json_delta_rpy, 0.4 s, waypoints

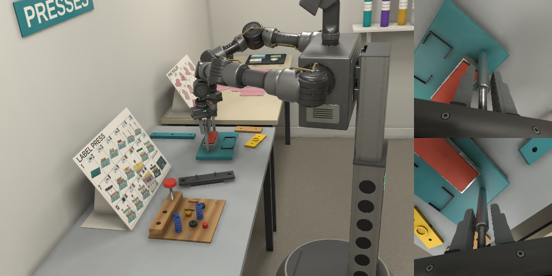R 649 -211 920, 0 0 -100, 94 -34 0, 24. L 605 -15 920, 0 0 -100, 76 65 0, 23. Base. Camera -193 1670 1759, 39 -82 -43, -92 -38 -9

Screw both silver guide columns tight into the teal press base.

{"right": {"position": {"x": -0.4, "y": 0.7, "z": -0.2}, "rotation": {"roll": 0.1, "pitch": 0.0, "yaw": 56.2}}, "left": {"position": {"x": -0.5, "y": -0.6, "z": -0.3}, "rotation": {"roll": 0.0, "pitch": 0.1, "yaw": 55.9}}}
